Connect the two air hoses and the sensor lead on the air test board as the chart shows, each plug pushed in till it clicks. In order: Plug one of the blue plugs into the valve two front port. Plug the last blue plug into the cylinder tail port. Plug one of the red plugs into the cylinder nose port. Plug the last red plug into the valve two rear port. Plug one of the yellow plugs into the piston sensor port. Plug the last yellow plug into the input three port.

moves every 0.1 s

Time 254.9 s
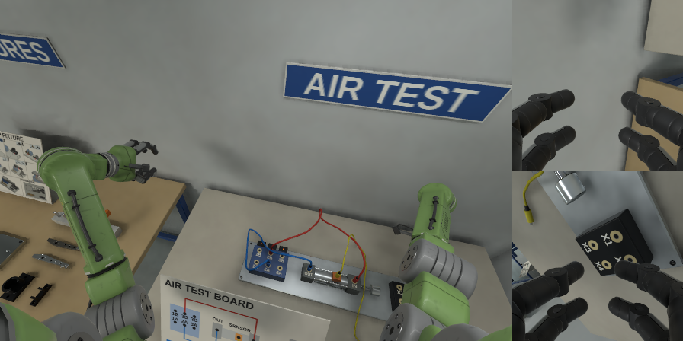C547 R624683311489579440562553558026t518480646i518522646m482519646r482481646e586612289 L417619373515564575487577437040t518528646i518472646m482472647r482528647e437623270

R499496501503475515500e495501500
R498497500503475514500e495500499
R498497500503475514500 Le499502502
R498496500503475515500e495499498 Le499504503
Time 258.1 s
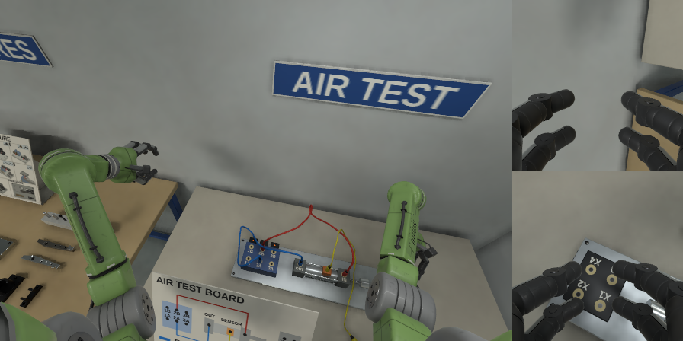C547 R616678310515582444403501475026t518479647i518521647m482521646r482479646e572623275 L418621372516565575487576437040t518528646i518472646m482472647r482528647e440624268

B464452474
B464452474
B468456476
B474464480
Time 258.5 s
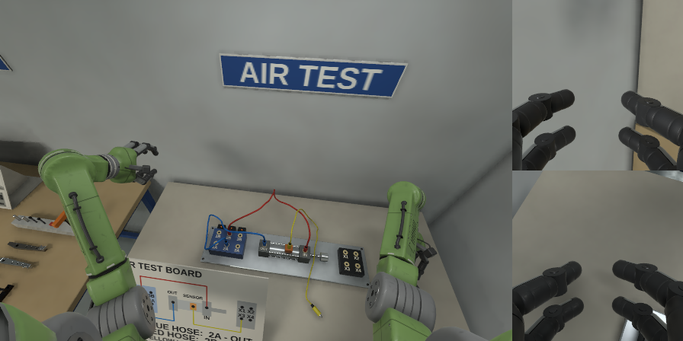C546 R613679312514582445403500475026t518479647i518521647m482521646r482479646e566623279 L416619373515564575486577437040t518528646i518472646m482472647r482528647e434625272

B482475485
B490487492
hold
hold
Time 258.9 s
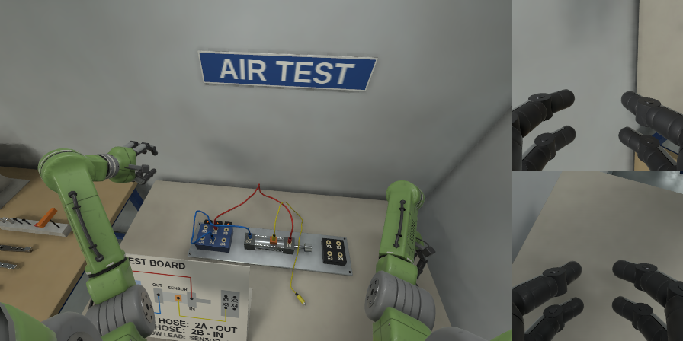C547 R612679312515582445403500475026t518479647i518521647m482521646r482479646e567623279 L416620374515564575487577437040t518528646i518472646m482472647r482528647e435624272

hold
hold
hold
hold
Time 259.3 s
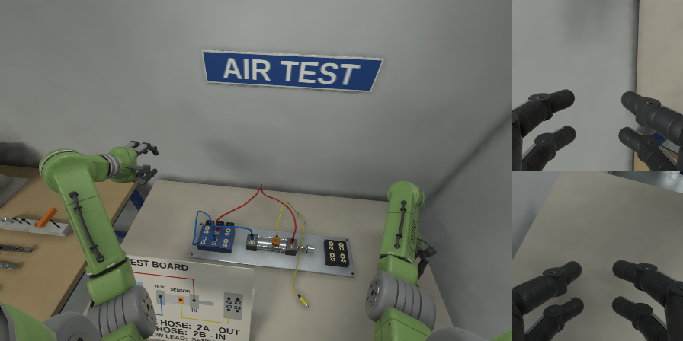C547 R614678311515582445403501475026t518479647i518521647m482521646r482479646e569623277 L417620373515564575487577437040t518528646i518472646m482472647r482528647e438624270

hold
hold
hold
hold
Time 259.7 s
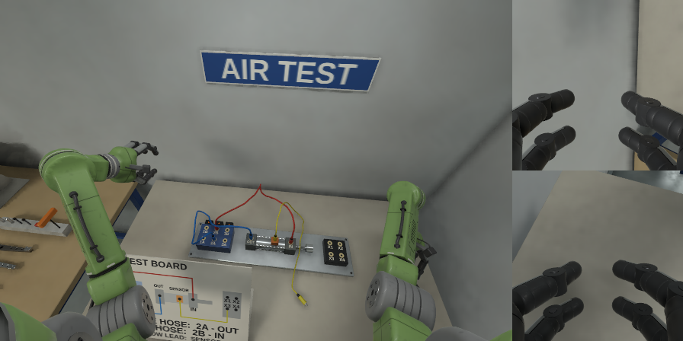C547 R614679312515582445403500475026t518479647i518521647m482521646r482479646e568623278 L417620373515564575487577437040t518528646i518472646m482472647r482528647e437624271

R490498502500498500500
R479497506500495500500
R465495511501491501500
R454494514501489501500
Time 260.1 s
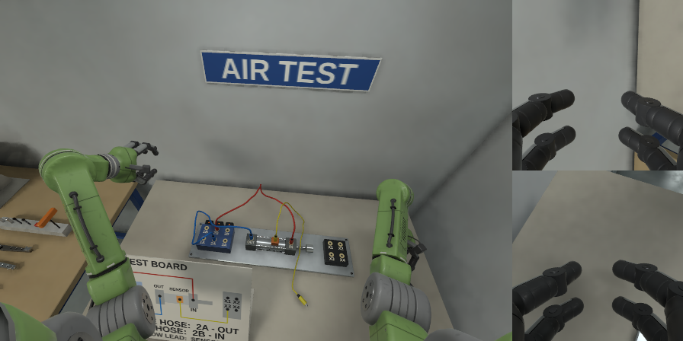C547 R606678314518582446405500468026t518479647i518521647m482521646r482479646e564622277 L417620373515564575487577437040t518528646i518472646m482472647r482528647e437624270

R447494516500488500500
R445496516499487500500
R444498513499488501500
R443502508499489501500
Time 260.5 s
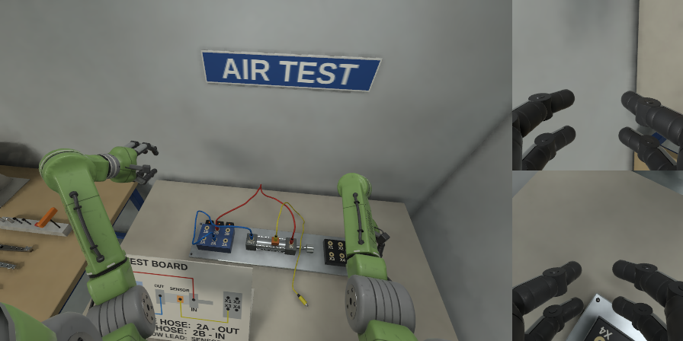C547 R584676321528582450413500451026t518479647i518521647m482521646r482479646e555617276 L417620373515564575487577437040t518528646i518472646m482472647r482528647e437624271

R444507500499490501500
R444512493499492501500
R445516486500494500500
R447519481500495500500
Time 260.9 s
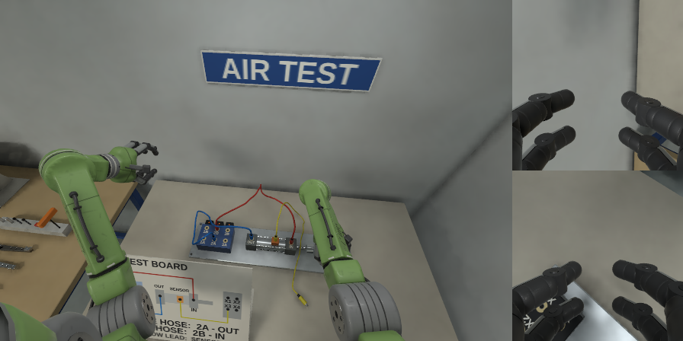C547 R560680319535581454420501440026t518479647i518521647m482521646r482479646e547616272 L417620373515564575487577437040t518528646i518472646m482472647r482528647e437624271

R448522478499495501500
R451524477499496501500
R457522478500497500500
R465518481500498500500
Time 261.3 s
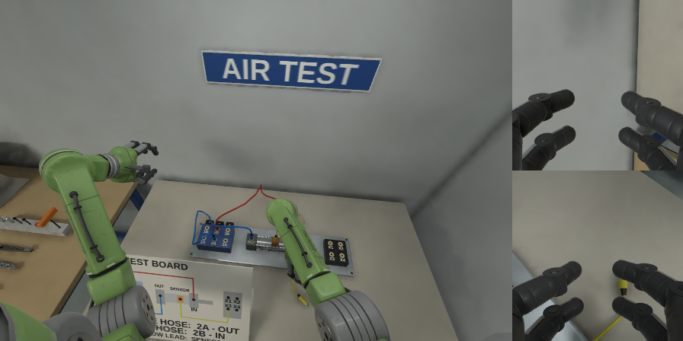C547 R541689311539581456424501435026t518479647i518521647m482521646r482479646e541619268 L417620373515564575487577437040t518528646i518472646m482472647r482528647e437624271

R475513486
R484508491
R492504495500500501500
hold
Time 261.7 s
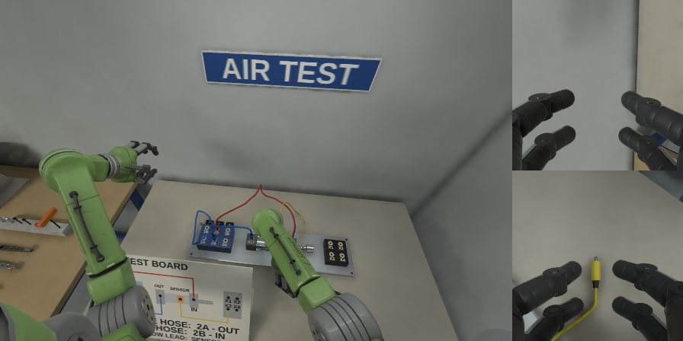C547 R533693307540581456425501434026t518479647i518521647m482521646r482479646e539620267 L417620373515564575487577437040t518528646i518472646m482472647r482528647e437624271

hold
hold
hold
hold
R502500499
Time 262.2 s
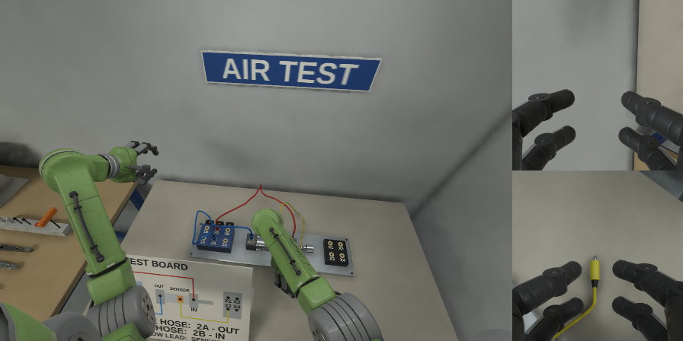C547 R533693307539581456425500434026t518479647i518521647m482521646r482479646e539620267 L417620373515564575487577437040t518528646i518472646m482472647r482528647e437624271

hold
hold
hold
R504505496497500498500
R508511493493500495500
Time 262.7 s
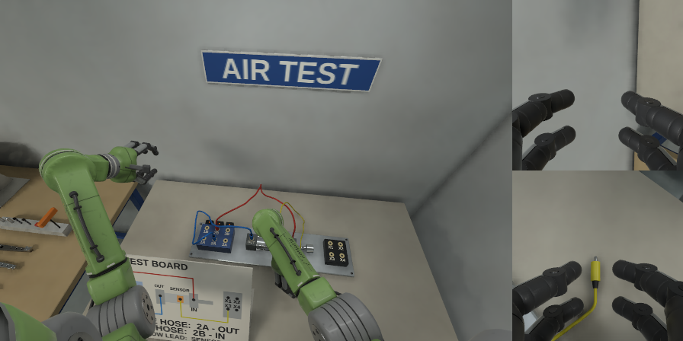C547 R533694306540580455425500434026t518479647i518521647m482521646r482479646e539620268 L417620373515564575487577437040t518528646i518472646m482472647r482528647e437624271

R509514492492500493500
R508515493492500493500
R509519492491501492500
R510522491489501491500
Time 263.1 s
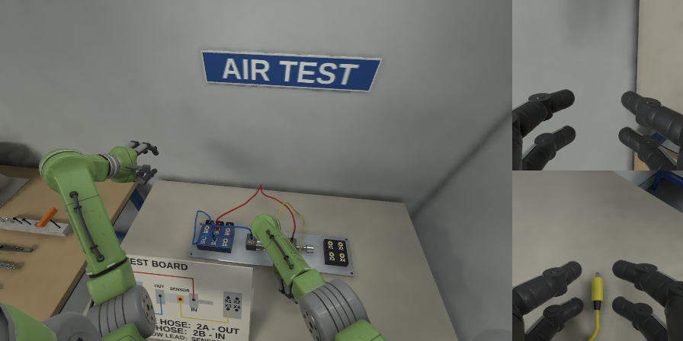C547 R537701303548568445425500434026t518479647i518521647m482521646r482479646e535622275 L417620373515564575487577437040t518528646i518472646m482472647r482528647e437624271

R508519492493500494500
R506514494498500498500
R504510496
R502507497
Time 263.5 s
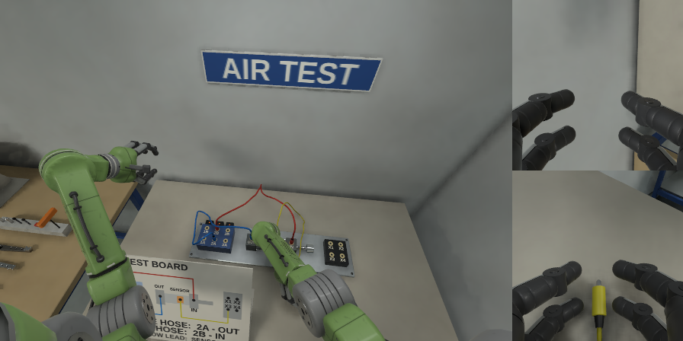C547 R540707300551561440424499435026t518479647i518521647m482521646r482479646e534625279 L417620373515564575487577437040t518528646i518472646m482472647r482528647e437624270

hold
hold
hold
Rt500503500i500497500m500498500r500502500
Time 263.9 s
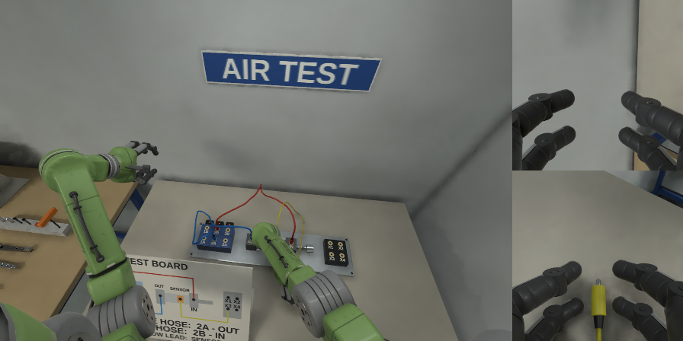C547 R540708300551561440424500435026t518479647i518521647m482521646r482479646e534626280 L417620373515564575487577437040t518528646i518472646m482472647r482528647e437624271

Rt500505500i500495500m500495500r500504500
Rt500505500i500495500
Rt500505500i500495500m500495500r500505500
Rt500505500i500495500m500494500r500505500
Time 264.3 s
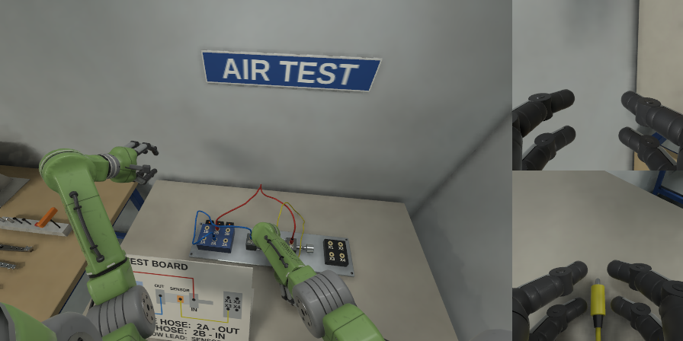C547 R540708300551562440424500435015t518485647i518516647m482519647r482483646e534626280 L417620373515564575487577437040t518528646i518472646m482472647r482528647e437624271

Rt500505500i500495500m500494500r500505500
Rt500505500i500495500m500493499r500505500
Rt500505500i500495500m500492499r500505500
Rt500505500i500495500m500492499r500505500
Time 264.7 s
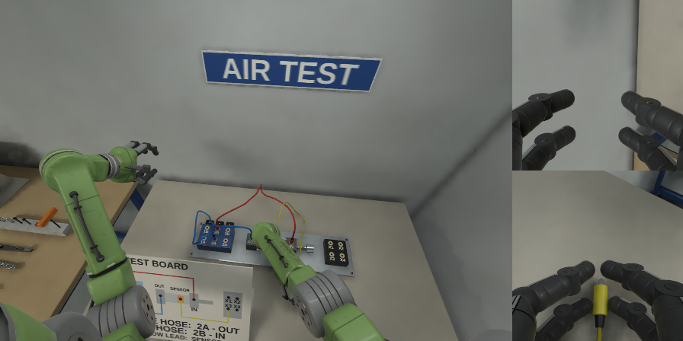C547 R540708301551562440424499435003t518491647i518510647m482516648r482488647e534626280 L417620373515564575487577437040t518528646i518472646m482472647r482528647e437624271

Rt500505500i500495500m500492499r500501500
Rt500503499i500495498m500492497r500505498
Rt500510494i500484491m500480491r500517492
Rt500519488i500472482m500468482r500529483
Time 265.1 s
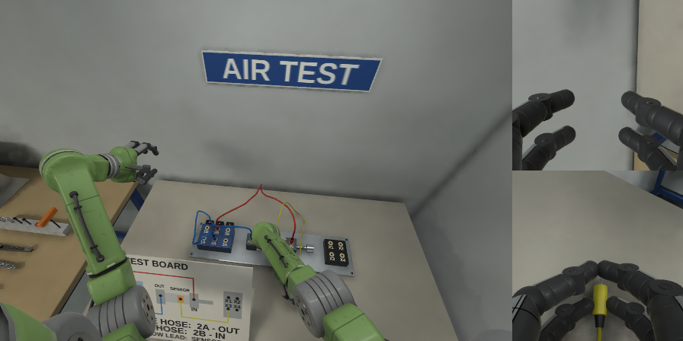C547 R540708301551562440424499435000t518495646i518506646m482514647r482489647e534626280 L417620373515564575487577437040t518528646i518472646m482472647r482528647e437624271

Rt500524484i500466476m500462476r500536476
Rt500523485i500467477
hold
hold
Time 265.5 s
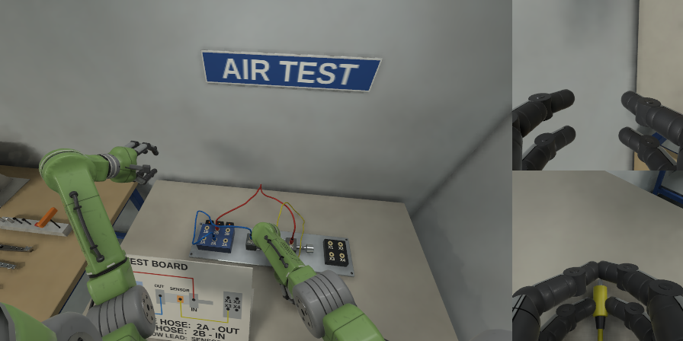C547 R540708300551562440424500435000t518496645i518506645m482513646r482491645e534626280 L417620373515564575487577437040t518528646i518472646m482472647r482528647e437624271

R502493498506500505500
R503485496512500510500
R505479494515500513500
R505478495515500513500
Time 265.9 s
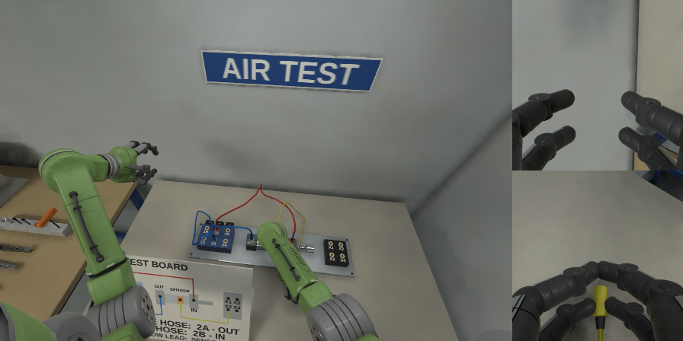C547 R540704299543575450424500435000t518496645i518506645m482513646r482491646e541625265 L417620373516564575487577437040t518528646i518472646m482472647r482528647e437624270

R505480504508500511500
R504482516501500509500
R505479529497499511500
R507474537496498514500e501479532 Le500501500
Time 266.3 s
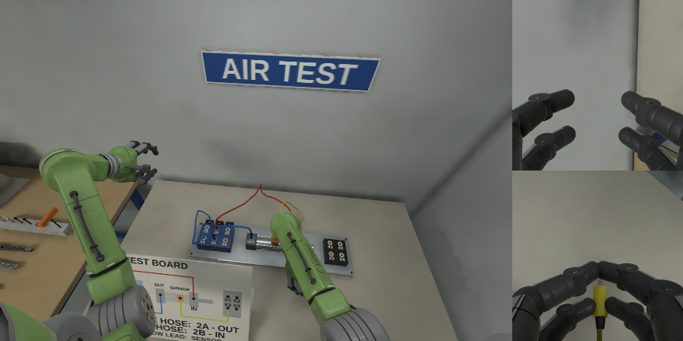C547 R541696307530584455425491434000t518496645i518506645m482513646r482491646e544622264 L417620374515564575487577437040t518528646i518472646m482472647r482528647e437624272

R510472540496497517500
R513472538497497519500
R517477532499496522500
R519482526502495524500
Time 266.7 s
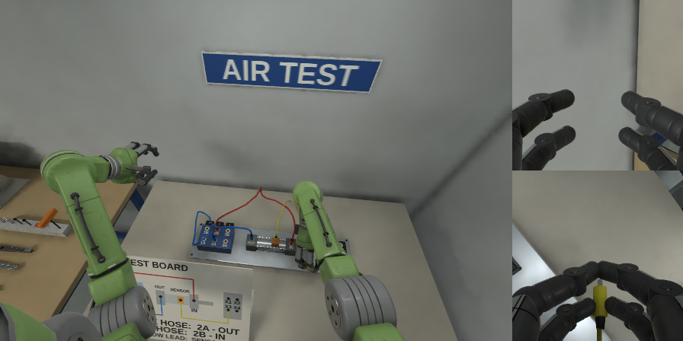C547 R546686322508587451434468432000t518496645i518506645m482513646r482491645e547615277 L417621373515564575487577437040t518528646i518472646m482472647r482528647e437625270

R521489520504494525500
R523494516506494524500
R524498512509494524500
R524501509512494523500
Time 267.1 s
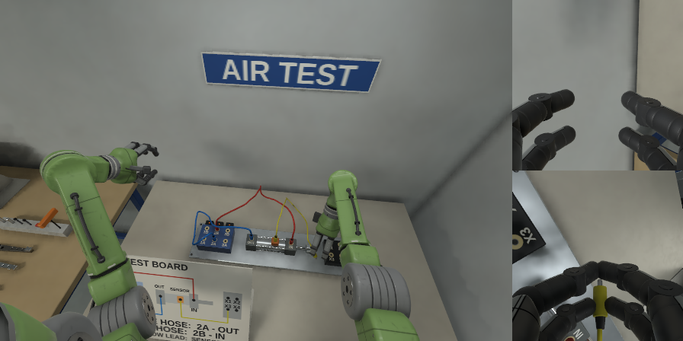C547 R554683330480588457455453424000t518496645i518506645m482513646r482491645e556615281 L417621373515564575487577437040t518528646i518472646m482472647r482528647e437625271

R524503505515493522500
R524505503517493521500
R524506502519493519500
R524506503521493517500
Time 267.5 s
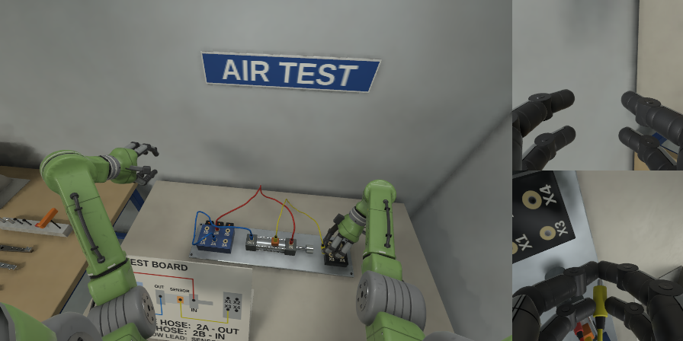C547 R563685333456586475477462410000t518496645i518506645m482513646r482491645e563621277 L417621373515564575487577437040t518528646i518472646m482472647r482528647e437625271

R523507503523493515500
R522508504524493513500
R519510503522494509500e510510491 Le500501501
R515511503519495506500
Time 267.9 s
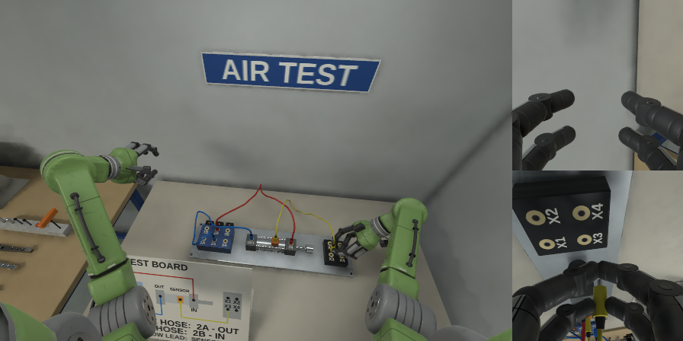C547 R572688336441581497491489401000t518496645i518506645m482513646r482491645e568626272 L417621373515564575487577437040t518528646i518472646m482472647r482528647e437626271

R509514500512497504500
R504513499
R501508499
hold
